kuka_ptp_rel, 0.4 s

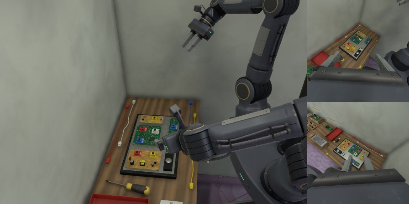R joints 65 -19 -3 107 41 77 74, 285 -436 1212, 70 26 -67, 39 -92 6, 33. L joints -9 11 -5 107 38 57 93, 429 62 1166, 14 -78 -61, -96 -27 13, 110. Torso joints 565. Base. Camera 534 680 1778, -6 -79 -61, -99 12 -5

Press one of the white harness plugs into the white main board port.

R: PTP_REL {A1 -3.96, A2 1.64, A3 4.28, A4 -1.95, A5 -3.01, A6 -5.34, A7 -9.10}
R: GRIP(28.5)
